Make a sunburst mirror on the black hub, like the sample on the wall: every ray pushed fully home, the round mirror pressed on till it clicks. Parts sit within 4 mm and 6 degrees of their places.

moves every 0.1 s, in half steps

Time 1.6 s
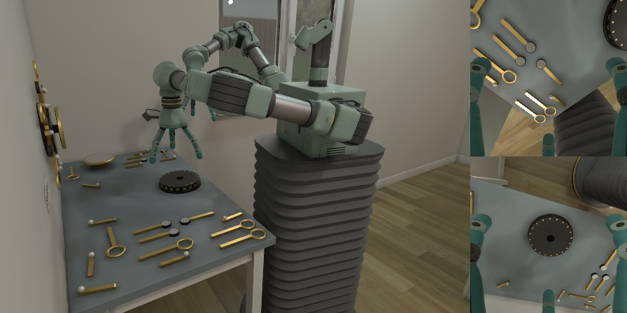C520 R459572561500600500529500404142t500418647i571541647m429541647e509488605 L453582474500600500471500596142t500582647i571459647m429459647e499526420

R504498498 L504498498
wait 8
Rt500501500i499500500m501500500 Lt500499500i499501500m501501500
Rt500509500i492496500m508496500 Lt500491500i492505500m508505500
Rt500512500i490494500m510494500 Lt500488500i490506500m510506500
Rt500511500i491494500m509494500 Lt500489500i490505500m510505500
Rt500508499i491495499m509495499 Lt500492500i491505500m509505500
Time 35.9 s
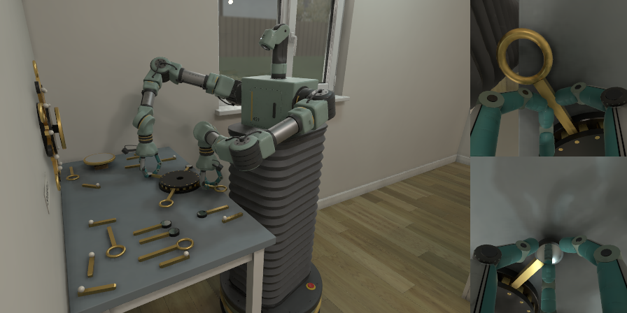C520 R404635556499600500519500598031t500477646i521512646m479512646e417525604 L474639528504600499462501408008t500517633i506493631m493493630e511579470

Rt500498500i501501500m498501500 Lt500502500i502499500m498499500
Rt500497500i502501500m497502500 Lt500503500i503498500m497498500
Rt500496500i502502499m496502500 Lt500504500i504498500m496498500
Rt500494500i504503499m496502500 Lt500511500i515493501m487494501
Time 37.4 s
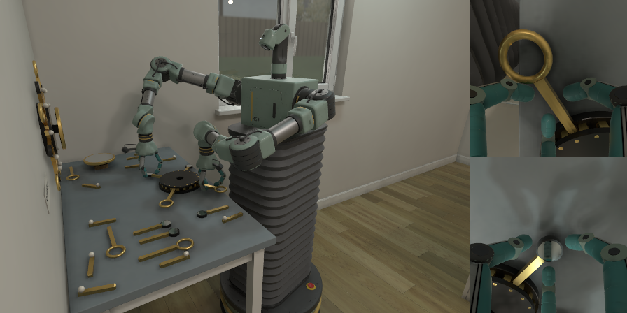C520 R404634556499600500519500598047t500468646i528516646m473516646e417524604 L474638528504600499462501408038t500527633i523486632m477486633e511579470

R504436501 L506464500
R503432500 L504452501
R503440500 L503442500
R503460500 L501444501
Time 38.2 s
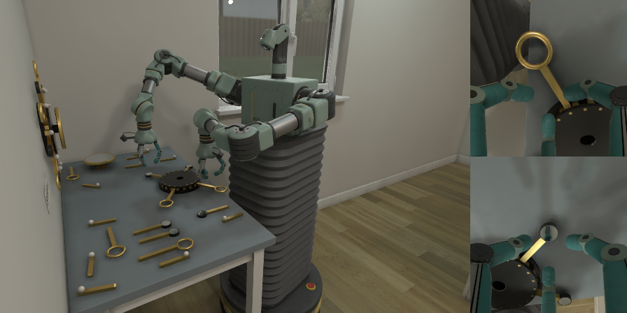C520 R404621556500600500519500598047t500468646i528516646m473516646e420517608 L475626528504600499462501408038t500527633i523486632m477486633e509571469

hold
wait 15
B500500498
B500502492
B500504482
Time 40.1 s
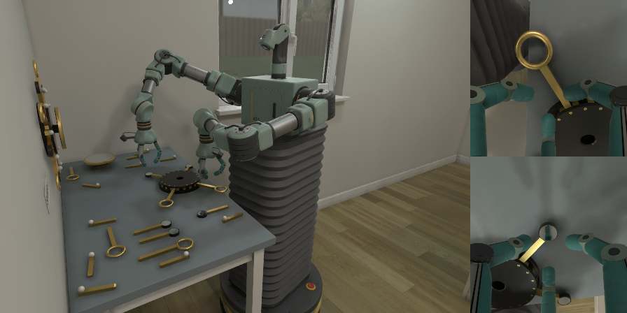C520 R404621557500600500520500598047t500468646i528516646m473516646e421517609 L474626528504600499461501408038t500527633i523486632m477486633e508571469

B499507471
B499509462
B499512453
B499513444
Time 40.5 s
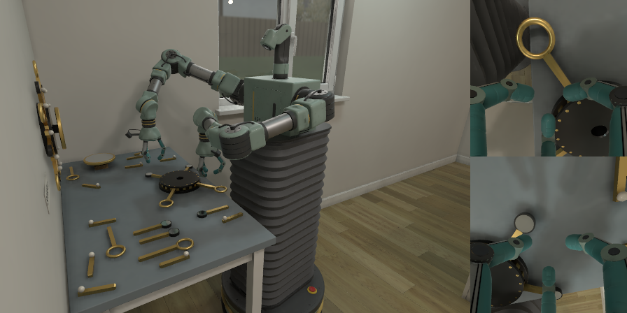C520 R406621569500600500529500596047t500468646i528516646m473516646e428517619 L474626534504600499452501412038t500527633i523486632m477486633e502571471

B499515436
B499516430
B499518425
B499519420
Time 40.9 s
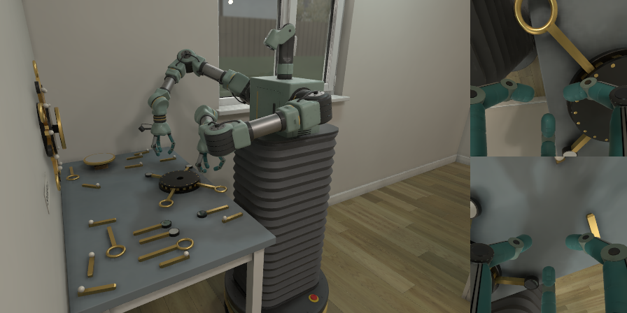C520 R414621592500600500547500588047t500468646i528516646m473516646e445517637 L473626544503600498436501423038t500527633i523486632m477486633e489571478

B499520416
B499521413
B499521412
B499521412
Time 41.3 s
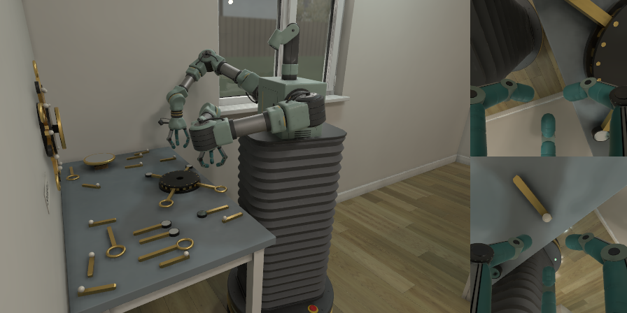C520 R430621618500600500567500575047t500468646i528516646m473516646e471517654 L476626557503600497420501441038t500527633i523486632m477486633e475571489

B499520414
B499520416
B499519420
B499518425
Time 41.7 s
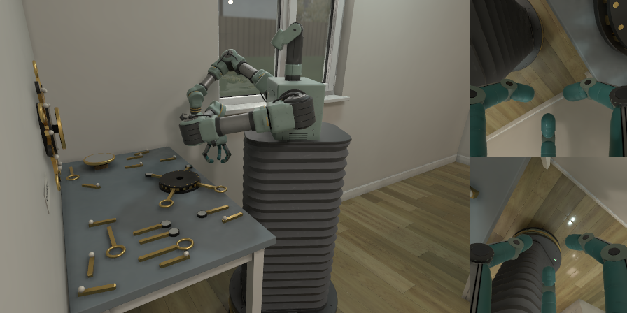C520 R451621639500600500582500557047t500468646i528516646m473516646e500517665 L482626569502600497408501461038t500527633i523486632m477486633e465571503

B499516431
B499515437
B499513445
B499511453
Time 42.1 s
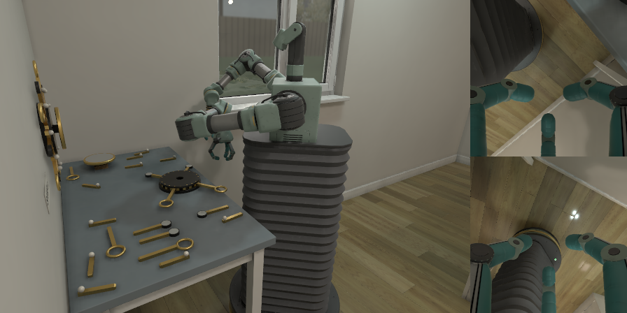C520 R470621652500600500591500541047t500468646i528516646m473516646e523517668 L488626577501600496402501478038t500527633i523486632m477486633e460571515

B500508463
B500506472
B500504483
B499502492
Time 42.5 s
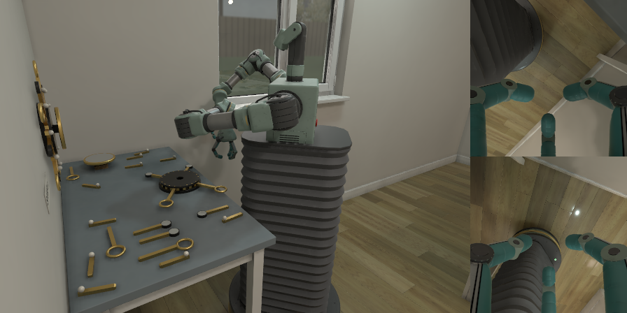C520 R480621657500600500594500533047t500468646i528516646m473516646e533517669 L491626581501600496401501487038t500527633i523486632m477486633e458571522

hold
hold
hold
hold
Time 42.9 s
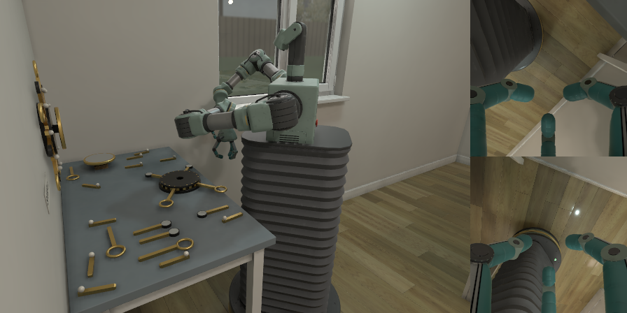C520 R481621657500600500594500533047t500468646i528516646m473516646e534517668 L492626581501600496401501487038t500527633i523486632m477486633e458571522

L498504487500496500500
L495510472500490500500
L486518437501478501500
L475520401501464501500
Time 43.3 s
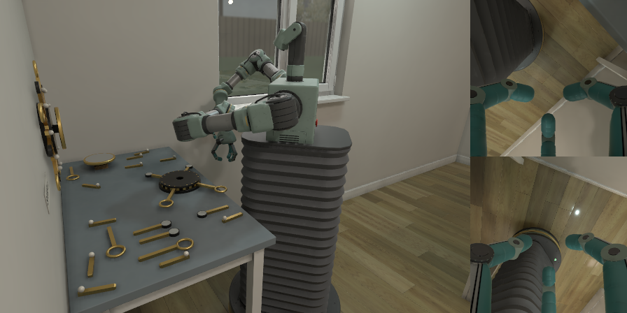C520 R481621657500600500594500533047t500468646i528516646m473516646e534517668 L490628576501600497402500480038t500527633i523486632m477486633e457572518

L465518365500452503500
L461512345500444503500
L460506337500440503500
L459502335500438503500
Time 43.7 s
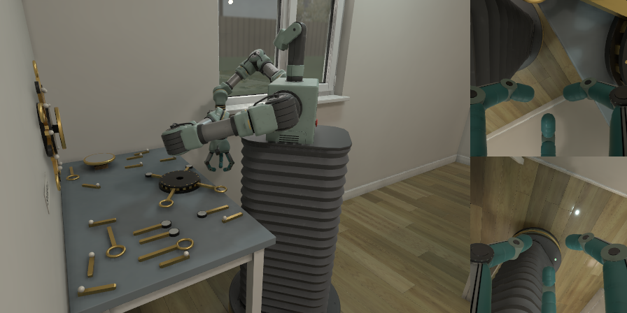C520 R480621656500600500594500533047t500468646i528516646m473516646e534517668 L483631551501600498413499450038t500527633i523486632m477486633e452577494

L459498335499438501500
L459498335499438501500
L459498335500438500500
L460498334500438500500
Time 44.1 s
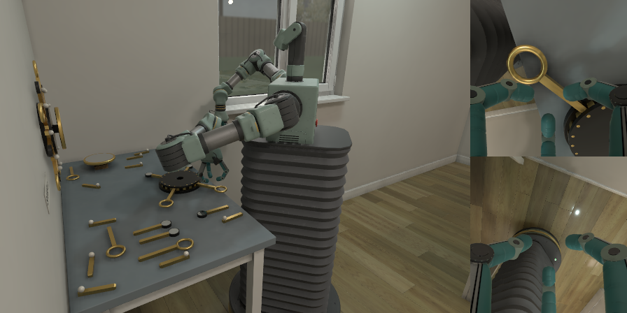C520 R480621657500600500594500533047t500468646i528516646m473516646e534517669 L476631524501600498436499423038t500527633i523486632m477486633e455578462

L457498334500440503500
L459498335500440503500
L459498335499440501500
L459498335499438501500
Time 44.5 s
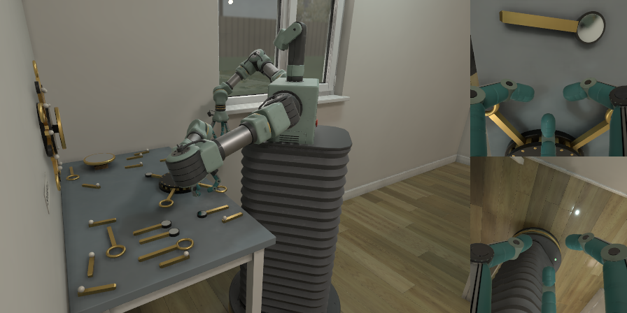C520 R480621656500600500594500533047t500468646i528516646m473516646e534517669 L469631497501600499467499406038t500527633i523486632m477486633e470575431

L457498334499438501500
L457498334500438503500
L457498334501440501500
L457498337501440501500
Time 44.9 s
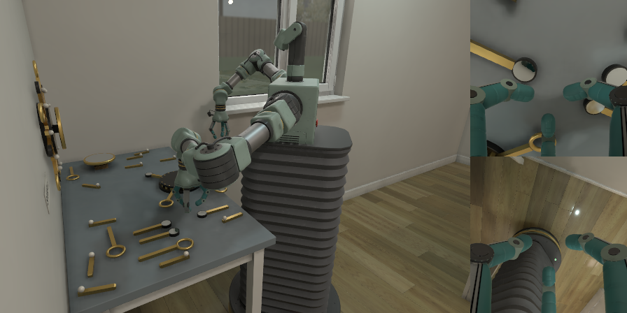C520 R480621656500600500594500533047t500468646i528516646m473516646e534517668 L462631469501600499502499400038t500527633i523486632m477486633e491566409

L457498337501438501500
L459498338499438501500
L459498341499440501500
L462502352499446501500
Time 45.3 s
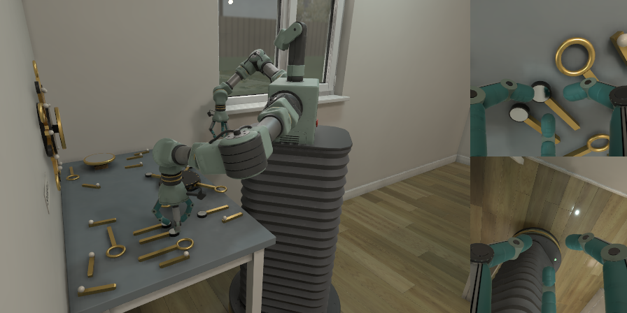C520 R480621656500600500594500533047t500468646i528516646m473516646e534517668 L454631442501600500536500407038t500527633i523486632m477486633e506555400

L471508381500456503500
L482516418501470501500
L490518457500482500500
L497516482
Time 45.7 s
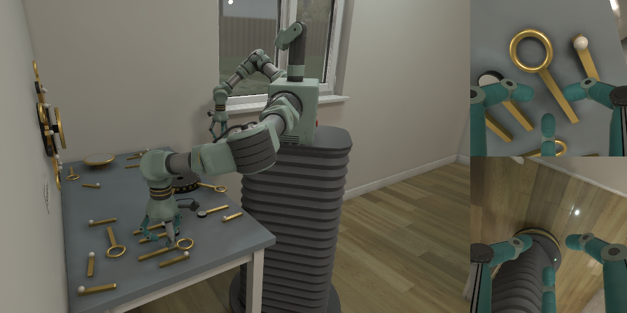C520 R480621656500600500594500533047t500468646i528516646m473516646e534517668 L451634429501600501552500415038t500527633i523486632m477486633e511552398

hold
hold
hold
hold
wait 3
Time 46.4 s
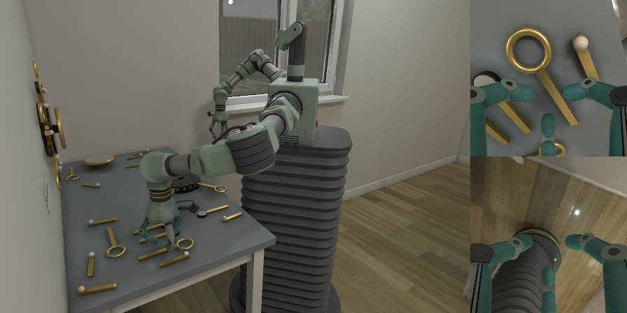C520 R480621656500600500594500533047t500468646i528516646m473516646e534517668 L451635428501600500553500415038t500527633i523486632m477486633e510552399

L503496503
hold
hold
L501498501
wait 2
L503518500499502501500t500494500i496502501m504503500
L501538499
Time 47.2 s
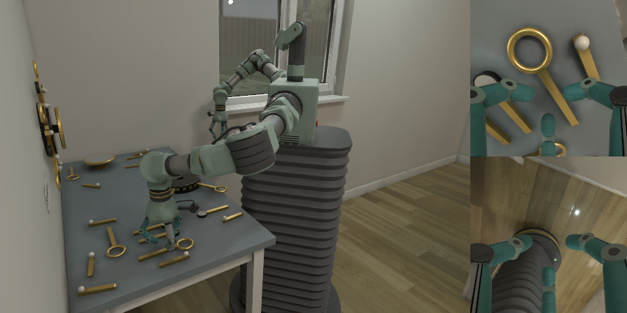C520 R480621656500600500594500533047t500468646i528516646m473516646e534517668 L451635429500600500552500415037t500526633i523487632m477486633e510552399

L503544500i496503500m504503500
L501536499t500497500i495503500m504503500
Lt500497500i495503500m504503500
Li495503500m505502500
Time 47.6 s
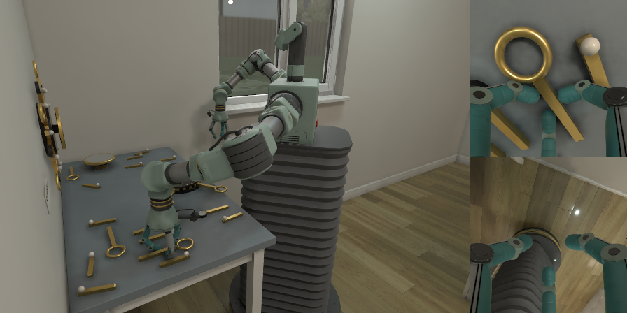C520 R480621656500600500594500533047t500468646i528516646m473516646e534517668 L451642428500600500552500414024t500520633i517490633m482490633e509555399

Lt500497500i496503500m505502500
Lt500496500i496503500m505502500
Lt500496500i496503500m504503500
L501500501t500501500i500500499m504503500
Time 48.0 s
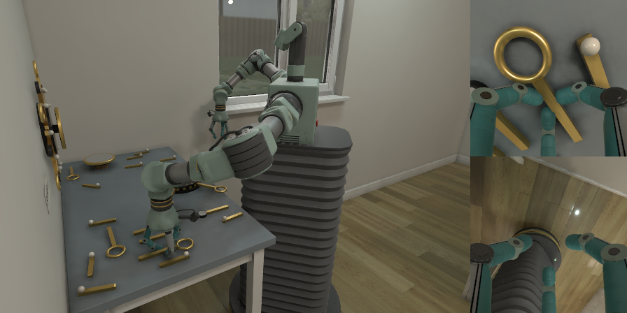C520 R480621656500600500594500533047t500468646i528516646m473516646e534517668 L451642428500600500552500414016t500517633i513492633m487492633e509555399

Li501500500m504503500
Lm505503499
Lt500497499i498502499m502501499
L504498501t500493497i492504496m505503496
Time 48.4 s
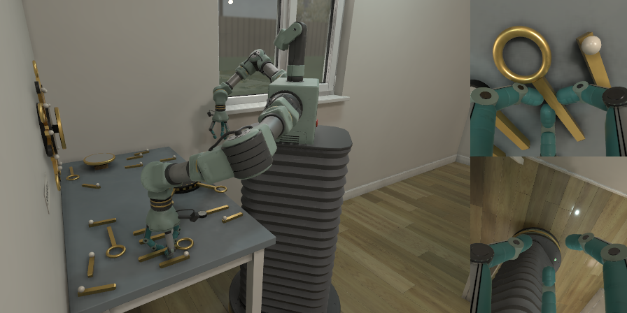C520 R480621656500600500594500533047t500468646i528516646m473516646e534517668 L451642429500600499552500414014t500519633i513492633m491494633e508555399

L504488501t500490495i488507492m508506493
L503472503501502501500t500490494i489507491m509508491
L498452506501508501500t500489494i492508493m508509492
L493440517501518501500i495508495m507509493
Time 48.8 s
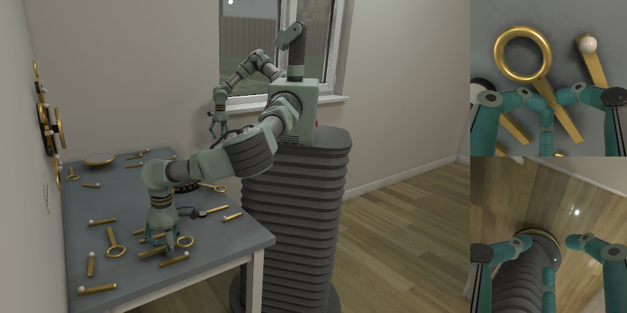C520 R480621656500600500594500533047t500468646i528516646m473516646e534517668 L451639429500600500551500414008t500517632i507493630m494493631e509553399

L480444544500542500500
L466456572500568500500t500490494
L452474597499594499500
L444486608500608500500i495509495m506510493e412556545
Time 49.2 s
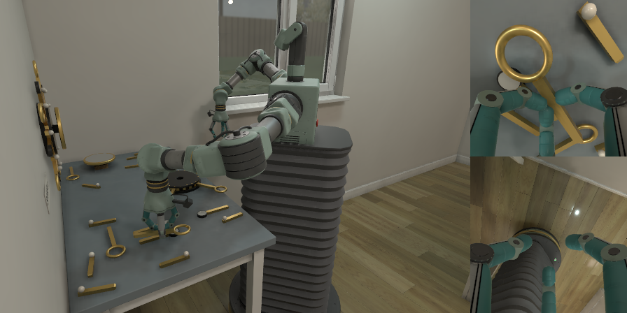C520 R481621656500600500594500533047t500468646i528516646m473516646e534517668 L446631438500600500521500402008t500517632i507493630m494493631e504557401

L441492616500616500500e402554557
L441494618499618501500e396540566
L442496620499618501500
L442496620499618501500
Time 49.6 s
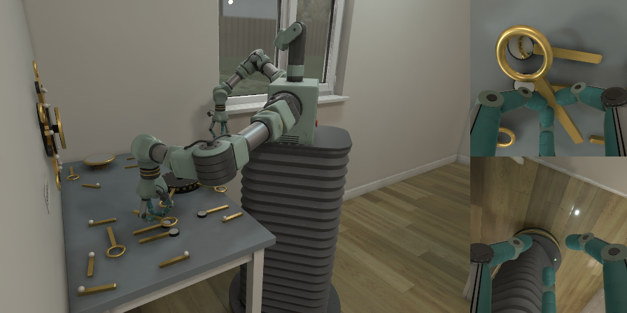C520 R480621656500600500594500533047t500468646i528516646m473516646e534517668 L436631458500600500455500410007t500517632i507494631m494494631e488565411

L441496618500616500500i497509495m505510493
L441496618500616500500
L441498618499618501500
L441496618500618503500
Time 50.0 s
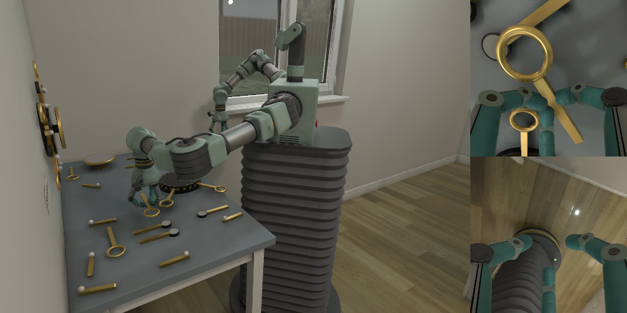C520 R480621656500600500594500533047t500468646i528516646m473516646e534517668 L425631477500600500409500458007t500517632i507494631m494494631e472567425

L442496617500618503500
L442496617500618500500t500489493m504511494
L442496617500618500500
L441496618500618500500i498509496
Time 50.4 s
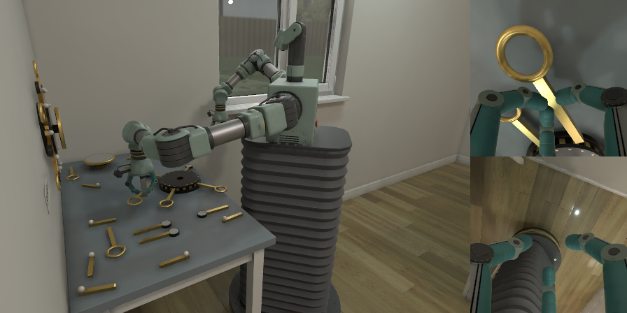C520 R480621656500600500594500533047t500468646i528516646m473516646e534517668 L415631497500600500403500524007t500517632i507494631m494494631e460565443

L441496618501618501500
L442498617500618503500
L443500613500614503500
L447506605500606503500
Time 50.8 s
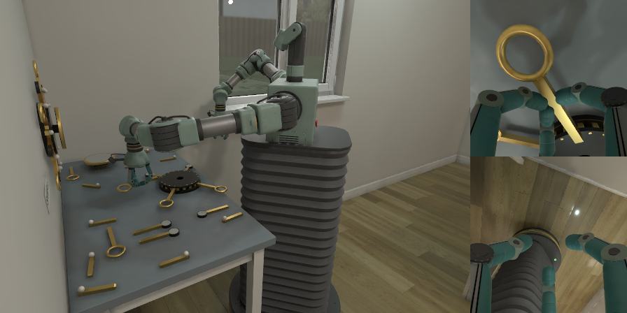C520 R480621656500600500594500533047t500468646i528516646m473516646e534517668 L405631517500600500439500579007t500517632i507494631m494494631e451562464

L458518583501584501500i499509496m503511494
L471528557501560501500
L486534528501534501500
L496530510
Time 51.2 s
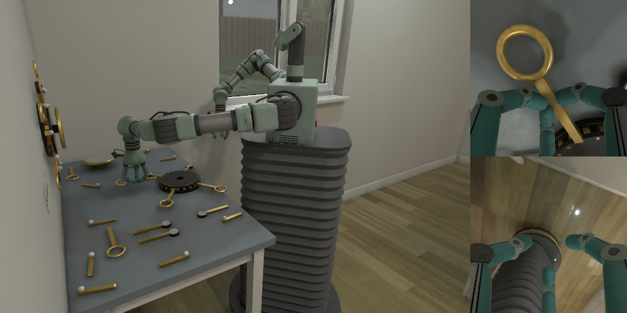C520 R480621657500600500594500533047t500468646i528516646m473516646e534517668 L399635529500600500475500597007t500517632i507494631m494494631e449563479

L500520500
L503508497
hold
hold
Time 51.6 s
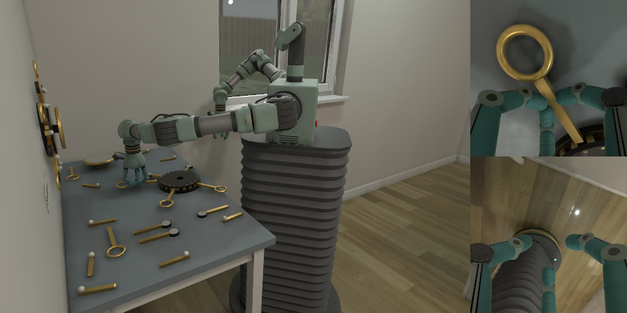C520 R480621657500600500594500533047t500468646i528516646m473516646e534517668 L399638529500600500478500597007t500517632i507494631m494494631e449565480

hold
hold
hold
L504498496t500488492i499510497
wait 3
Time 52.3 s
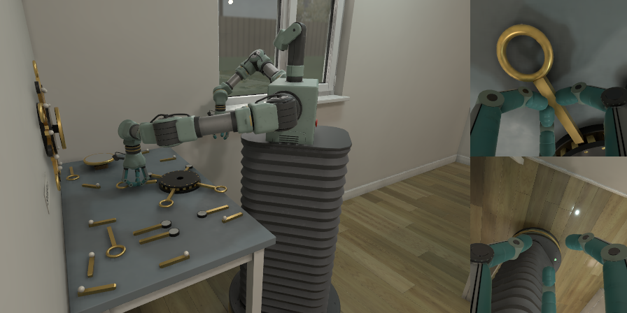C520 R480621657500600500594500533047t500468646i528516646m473516646e534517669 L399638529499600500478500597007t500517632i507494631m494494631e449565480

L503496497492498503500
L504496496485498505500
L507496498485498505500
L510498498
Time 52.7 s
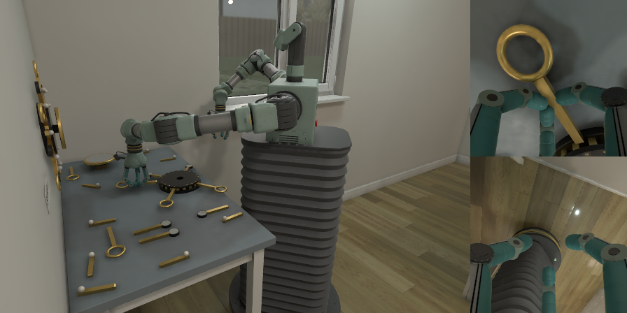C520 R480621657500600500594500533047t500468646i528516646m473516646e534517669 L399638528497600493476506597007t500517632i507494631m494494631e449564482

L513500501
L516502500
L514504499
L513506501
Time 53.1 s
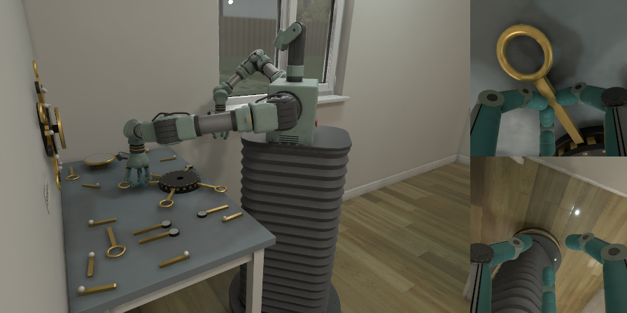C520 R480621657500600500594500533047t500468646i528516646m473516646e534517669 L401639529497600493476506597007t500517632i507494631m494494631e449564481

L513502501
L516500500
L520496502
L526494501
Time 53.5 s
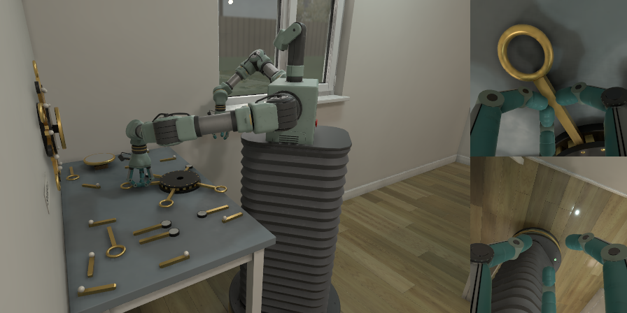C520 R480621657500600500594500533047t500468646i528516646m473516646e534517668 L403639529497600493476506597007t500517632i507494631m494494631e449564480

L529494504
L529496504
L526498504
L520498502
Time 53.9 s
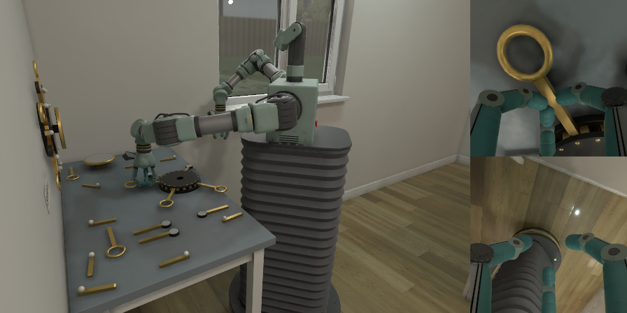C520 R480621657500600500594500533047t500468646i528516646m473516646e534517669 L407639530497600493476506597007t500517632i507494631m494494631e449564478

L514498499
hold
hold
L504498498
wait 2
Lt500490493i500507497m503505496
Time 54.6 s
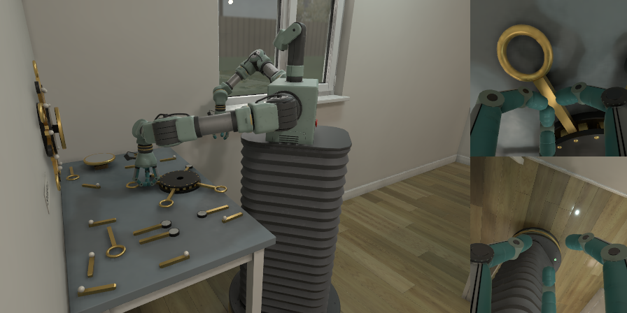C520 R480621657500600500594500533047t500468646i528516646m473516646e534517669 L409639530497600493476506597007t500517632i507494631m494494631e449564477

L503496497t500497498i500502499m501503499
Lt500501500i501500500m499500500
L501496499t500502500i502499500m498499500
Lt500503500i503498500m497498500
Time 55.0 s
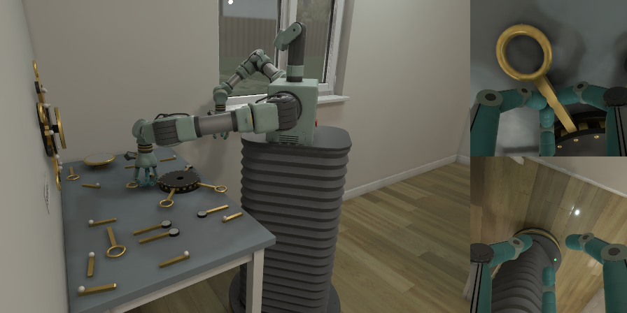C520 R480621657500600500594500533047t500468646i528516646m473516646e534517669 L409639530497600493476506597011t500520633i508493631m493493632e449564477

Lt500504500i504498500m496498500
Lt500512500i514493501m484492500
Lt500509501m486494501
Lt500503500
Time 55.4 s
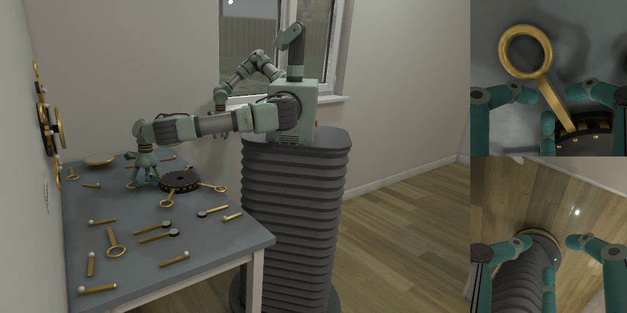C520 R480621657500600500594500533047t500468646i528516646m473516646e534517669 L409639531497600493476506597036t500530633i520487632m480487632e449564477

Li505498501m495498501
hold
hold
Lm499500500
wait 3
L501496496
L500492497
L498486496
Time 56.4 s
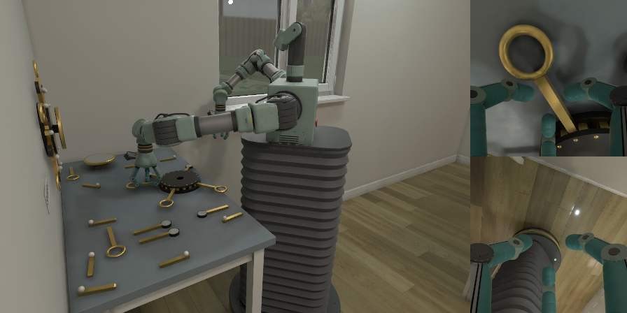C520 R480621657500600500594500533047t500468646i528516646m473516646e534517668 L408639530497600493476506597038t500527633i523486633m477486633e449564477

L498478496
L500474494
L501466487501494501500
L503462473501484501500
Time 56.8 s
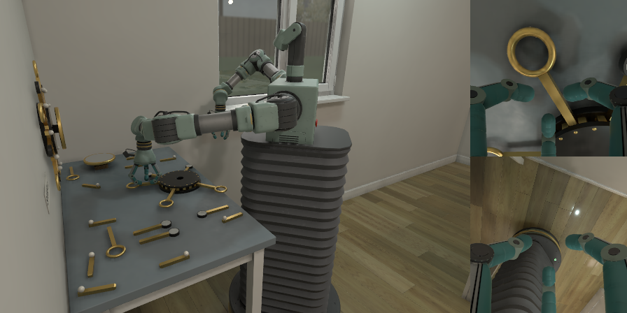C520 R480621657500600500594500533047t500468646i528516646m473516646e534517668 L408635530497600493476506597038t500527633i523486633m477486633e449562476

L503466433503462503500
L505476392503438503500
L504488354506416502500e529514379
L505494334507404504500
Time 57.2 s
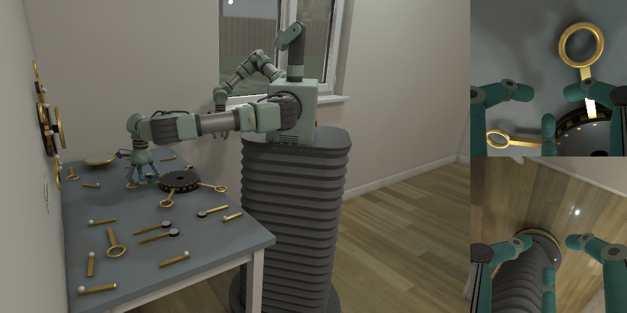C520 R480621657500600500594500533047t500468646i528516646m473516646e534517669 L408631516497600494449504586038t500527633i523486633m477486633e451560463

L505496323507400504500
L504498320506398502500
L506498321504398501500
L505498323504396501500
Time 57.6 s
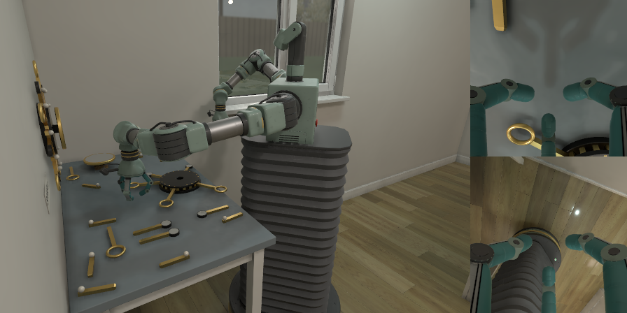C520 R480621656500600500594500533047t500468646i528516646m473516646e534517669 L408631486498600497410500543038t500527633i523486633m477486633e461562440

L505498323504396501500
L503498324504396501500
L505500328506400500500
L506502340503406500500
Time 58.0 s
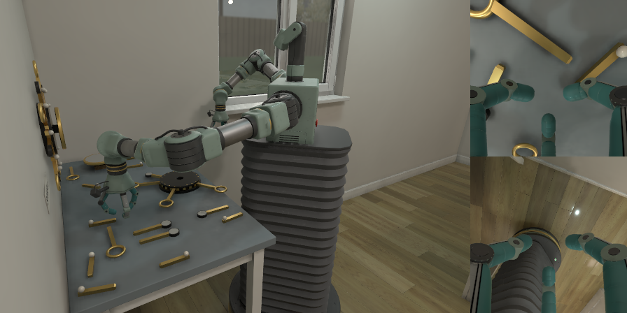C520 R480621656500600500594500533047t500468646i528516646m473516646e534517669 L409631457499600499401499485038t500527633i523486633m477486633e472563425

L505510371503426500500
L504516410501448499500
L503518454500472500500
L503516481
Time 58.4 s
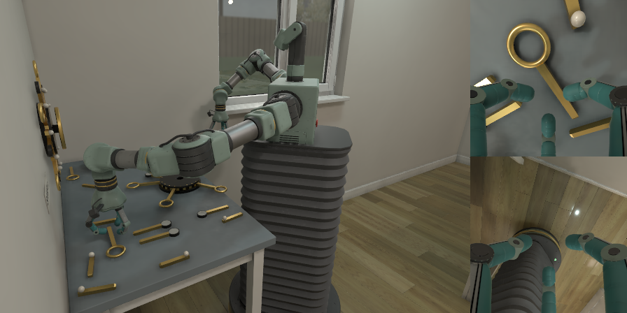C520 R480621656500600500594500533047t500468646i528516646m473516646e534517668 L409633439500600500413500451038t500527633i523486633m477486633e477564420

hold
hold
L501498501
hold
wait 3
